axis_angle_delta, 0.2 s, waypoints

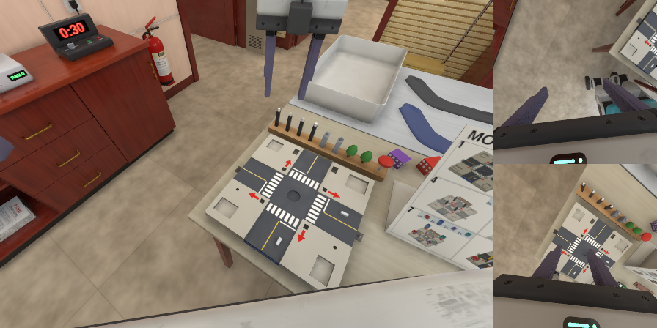R 514 -139 1094, 0 0 -100, -27 -96 0, 60. L 340 334 1163, 0 0 -100, 0 -100 0, 128. Base. Camera 143 -9 1344, 60 -8 -80, -13 -99 0

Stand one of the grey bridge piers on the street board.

right position: 1.4 -3.8 -3.4; rotation: -0.27 -0.07 -0.96 0.5; gripper: 3.6
left position: 0.0 0.0 0.0; rotation: 0.96 0.28 0.03 0.1
base: -0.1 0.0 0.0
